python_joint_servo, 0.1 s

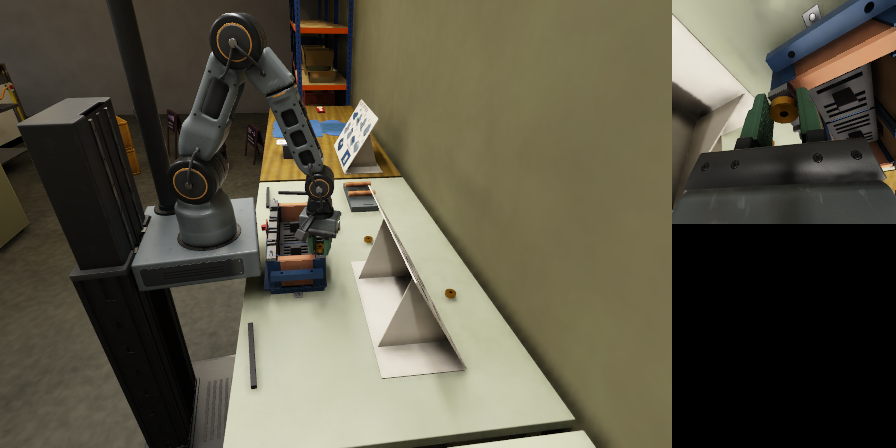R joints 13 18 140 0 21 103, 340 -65 140, 0 0 -100, -90 44 0, 29. Torso joints 579. Base. Camera 192 -845 682, 20 84 -51, 97 -23 2
arm.servo_j([0.229, 0.320, 2.452, 0.002, 0.372, 1.799])
arm.gripper.move(0.029)
torso.move(0.579)
base.move(0.000, 0.000, 0.000)

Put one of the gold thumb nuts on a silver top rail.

arm.servo_j([0.229, 0.320, 2.448, 0.005, 0.376, 2.280])
arm.gripper.move(0.000)
